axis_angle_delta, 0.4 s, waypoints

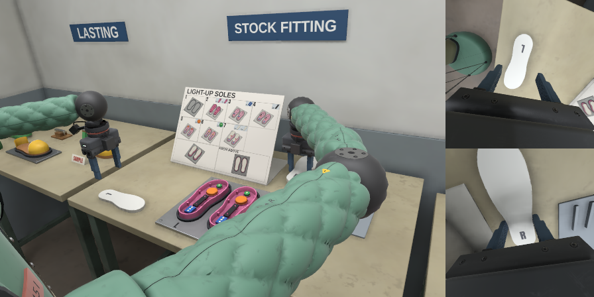R 943 210 29, 0 0 -100, 30 -95 0, 52. L 417 538 113, 0 0 -100, 92 38 0, 71. Base. Camera 191 -419 574, 52 74 -42, 79 -60 -8

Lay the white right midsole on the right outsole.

right position: -3.3 -0.7 5.3; rotation: -0.06 -0.05 -1.00 1.6; gripper: 4.9
left position: -0.1 0.0 0.0
base: 0.0 0.0 0.0
